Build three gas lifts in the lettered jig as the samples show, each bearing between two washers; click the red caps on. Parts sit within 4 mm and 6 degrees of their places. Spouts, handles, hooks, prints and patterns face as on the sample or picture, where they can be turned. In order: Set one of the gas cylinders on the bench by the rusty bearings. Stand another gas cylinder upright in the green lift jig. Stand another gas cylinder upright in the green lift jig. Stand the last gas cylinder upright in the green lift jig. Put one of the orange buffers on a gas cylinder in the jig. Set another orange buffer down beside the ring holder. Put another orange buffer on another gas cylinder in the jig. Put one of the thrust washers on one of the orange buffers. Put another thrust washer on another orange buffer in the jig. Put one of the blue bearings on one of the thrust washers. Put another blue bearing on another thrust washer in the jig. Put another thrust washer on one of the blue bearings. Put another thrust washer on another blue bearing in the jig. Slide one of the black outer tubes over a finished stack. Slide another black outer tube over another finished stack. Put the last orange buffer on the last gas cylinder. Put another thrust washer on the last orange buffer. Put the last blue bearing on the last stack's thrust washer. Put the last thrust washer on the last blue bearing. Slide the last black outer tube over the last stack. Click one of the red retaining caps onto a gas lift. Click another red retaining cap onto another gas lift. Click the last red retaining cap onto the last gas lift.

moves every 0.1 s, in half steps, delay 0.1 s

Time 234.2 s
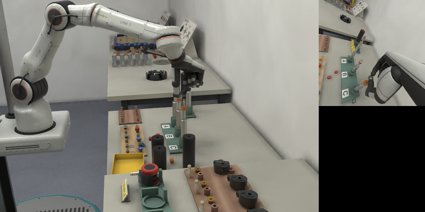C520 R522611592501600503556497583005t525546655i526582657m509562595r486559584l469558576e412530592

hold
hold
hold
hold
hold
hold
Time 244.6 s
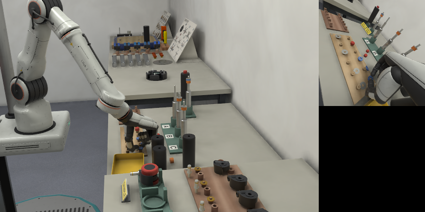C520 R477663584502600502575497566005t525545655i526581657m509562594r486558584l470558576e396522590

R499476502m500500496r499501496l500501497
R501458502500498500500
R508442502m500501497r499502498l500501498
R530430504500496500500
R551426510500492500500
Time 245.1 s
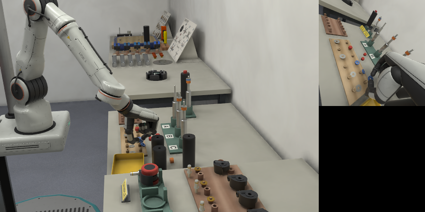C520 R480651584503600502574496567005t524546655i526581657m509563589r486560580l469559573e391519594

R565428512500488500500m500501499r500502499
R569428513500488500500
R569428513502490501500
R567430513502490501500
R567430513500490500500
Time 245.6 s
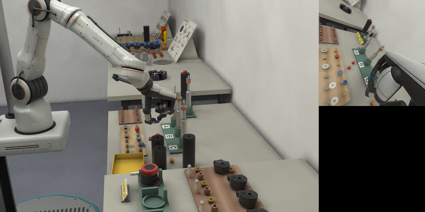C520 R499631588502600502566497575006t524546655i526581657m509564588r486561579l469559572e396521595

R567428513501490498500
R568428515502488499500
R567430513502488499500
R563436513501490498500
R555448511501492498500
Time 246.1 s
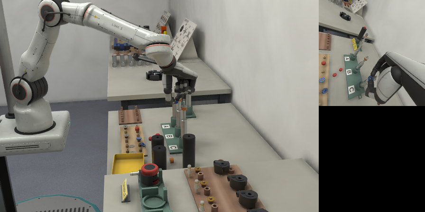C520 R518612591502600502558497581006t524546655i526581657m509564588r486561579l469559572e407526593

R537480508
R516512502500498500500
R502516499
R500504500
hold
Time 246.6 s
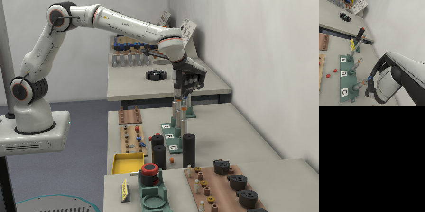C520 R523612592501600502556497583006t524546655i526581657m509564588r486561579l469559572e412530593

R498500501501500498500
hold
R496498499
hold
R498498499
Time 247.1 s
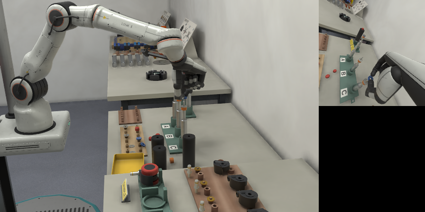C520 R523612592502600503556496583006t524546655i526581657m509564588r486561579l469559572e411529593

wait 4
R498500501
R498506501
R498508501
R498510501
R498508501
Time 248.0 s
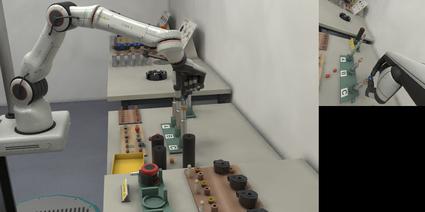C520 R523614592502600503556497583006t524546655i526581657m509564588r486561579l469559572e412530592

R498506501
R498502499
R498500499
R498500499
R498502499
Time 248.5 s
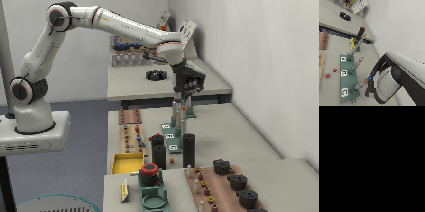C520 R523615592502600503556497583006t524546655i526581657m509564588r486561579l469559572e412530592

R498504499
R498506501
R498508501
R498508501
R498508499
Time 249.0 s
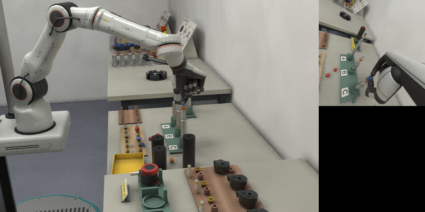C520 R523617592502600503556497583006t524546655i526581657m509564588r486561579l469559572e412530592

R498508499
R498510499
R498510501
R498506501
hold
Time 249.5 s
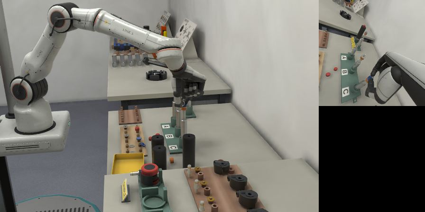C520 R523620592502600503556497583006t524545655i526581657m509564588r486561579l469559572e413530592

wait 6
Rt500508497i501493497
R498498499t500503499i500498499
R498496499t500499500i500501500
Rt500498500
Rt500497500i500502500
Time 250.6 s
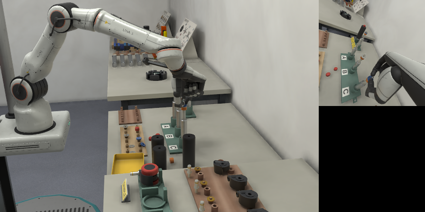C520 R523620592502600503556497583006t524545655i526582657m509564588r486561579l469559572e413530592

Rt500495500i499508500m500499504r500499502l500499502
Rt500492501i499512500m500498509r500495505l501496504
Rt500495500m500497511r500497508l500499506
Rt500499500m500499510r500499505l501499504
Rm500500508r500500504l500501505
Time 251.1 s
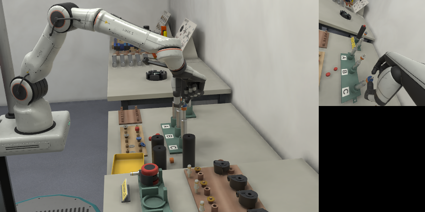C520 R523620592502600503556497583019t524538655i525594657m509561598r486557586l469557577e413530592

Rm500501505r500500503l501498506
hold
Rr500500503l501499504
Rm500500501r500500503
R498496499r500500503
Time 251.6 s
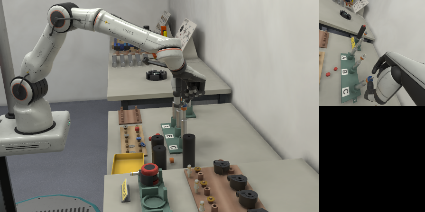C520 R523620592502600503556497583018t524539655i525594657m509562605r486557590l469555584e413530592

R498494499r500500503
R498490499
R498474501
R496456501
R480454505
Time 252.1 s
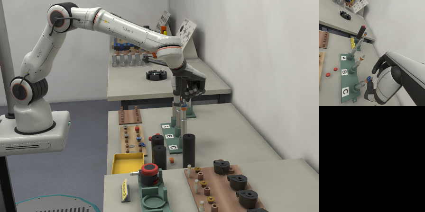C520 R523616592502600503556496583018t524539655i525594657m509561605r486557594l470556585e411529593

R462470510
R439506516
R424544518501500502500
R417564520
R417566520
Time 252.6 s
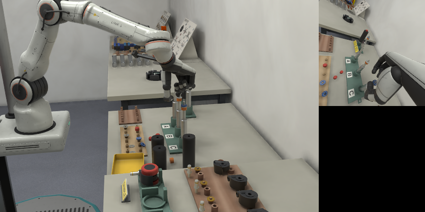C520 R509617596502600503556496583018t524539655i525594657m509561605r486557594l470556585e399522596

R415562520
R415562520
R417562520
R419564521
R426562519
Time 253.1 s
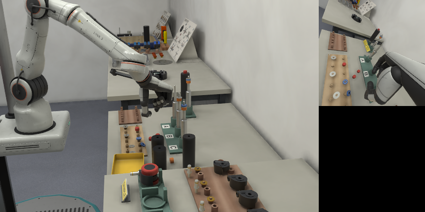C520 R486635601502600503556496583018t524539655i525594657m509561605r486557594l470556585e388517600

R435560517
R460550510
R484538504
R496520501
R498504499
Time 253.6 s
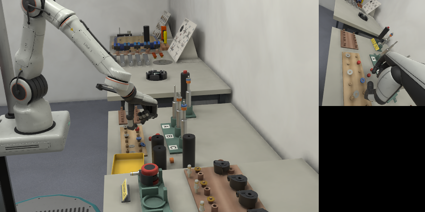C520 R475649605501600503556497583018t524539655i525594657m509561605r486557594l470556585e388517599

hold
hold
hold
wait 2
R498514506
R497528512
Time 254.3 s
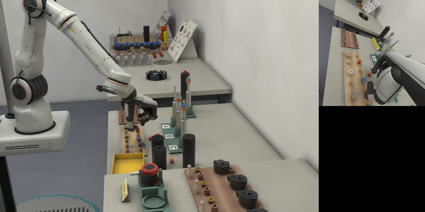C520 R475650605501600503556497583018t524539655i525594657m509561605r486557594l470556585e389518599

R494546515
R494554513
R495548509
R499532504
R498516499
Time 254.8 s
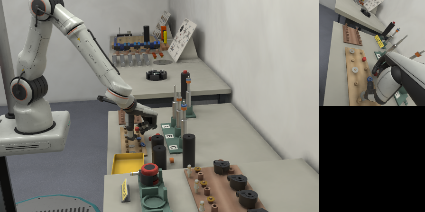C520 R474662608501600503556497583018t524539655i525594657m509561605r486557594l470556585e397521597

hold
hold
hold
R500498500t500502500i500496500
Rt500505500i500494500
hold
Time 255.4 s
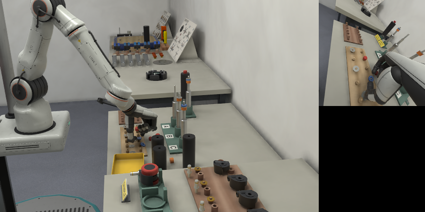C520 R474663607501600503556497583016t524540655i525592657m509561605r486557594l470556585e397521597

Ri501494500
Ri501494500
Rt500502500i501494500
Rt500503500i500494500
Rt500504500i500494500
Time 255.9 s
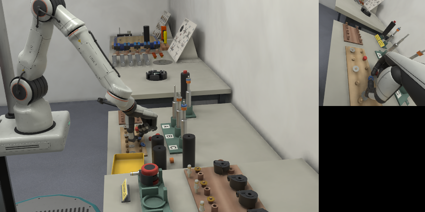C520 R474663607501600503556497583006t524545655i526584657m509561605r486557594l470556585e397521597

Rt500504500i500494500
Rt500503498i501496497m500500499r500500499l500500499
Rt501506496i502493495m500500496r500500496l501500496
Rt501509495i502491494m500499495
Rm500500495r500500496l501501496
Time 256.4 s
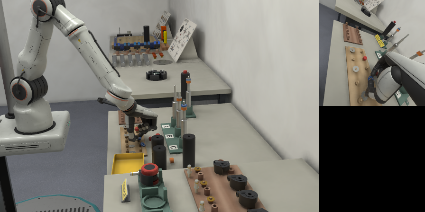C520 R474663607501600503556497583005t524545655i526582657m509562603r486557591l470556583e397521597

Rt501511496i502490495m500500495r500500496l501501496
Rm500500495r500500496
Rm500500496r500501496l501501497
Rm500500496r500501496l500501497
R498498499m500500496r500501496l500501497
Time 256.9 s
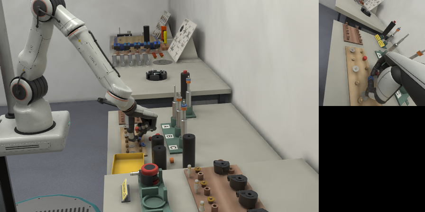C520 R474663607501600503556497583005t525545655i526582658m509561595r486558585l470557577e397521597

R498488499m500500496r499501496l500501497
R499476502
R502456501i501489494m500502498r499502498l500501498
R508442502
R529432508
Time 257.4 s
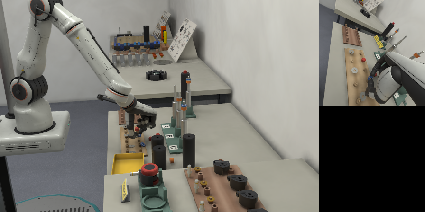C520 R475656608501600503556497583005t525546655i526582658m509562590r486559581l469559573e391518599

R550428514m500501499r500502498
R564428516500500500500
R568426517
R568428517
R567430519
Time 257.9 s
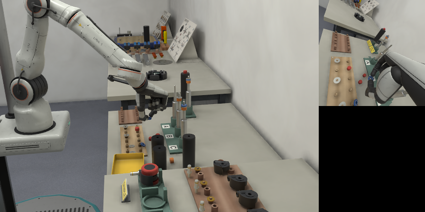C520 R490637611501600502556497583006t525546655i525582658m509564589r486561579l469559573e392518602

R567428519
R565430518
R568428517
R566430516
R562436515
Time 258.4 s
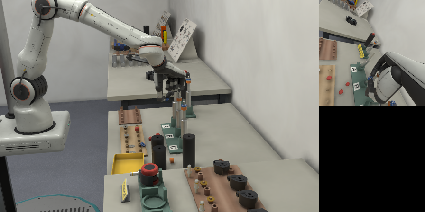C520 R509618616501600503556497583006t525546655i525582658m509564589r486561579l469559572e399521602

R556446516
R535480510
R515510504
R504518501
hold
